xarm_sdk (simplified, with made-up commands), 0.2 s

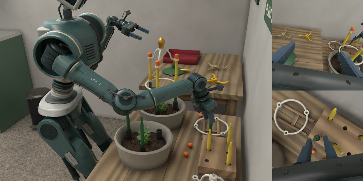R 649 -121 166, 33 21 -92, 54 -84 0, 29. L 320 401 416, 91 -23 -35, -28 -96 -9, 110. Base. Camera 472 -1146 776, -12 90 -42, 99 12 -4
right.set_servo_cartesian([649.3, -120.5, 165.9, 179.9, -22.8, 33.0])
right.set_gripper_position(223)
left.set_servo_cartesian([319.6, 400.7, 415.9, -166.3, -68.8, -28.9])
left.set_gripper_position(850)
base.move(0.0, 0.0, 0.0)

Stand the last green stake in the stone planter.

right.set_servo_cartesian([657.8, -115.3, 141.9, 179.5, -22.5, 33.1])
right.set_gripper_position(193)
base.move(-0.1, 0.0, 0.0)
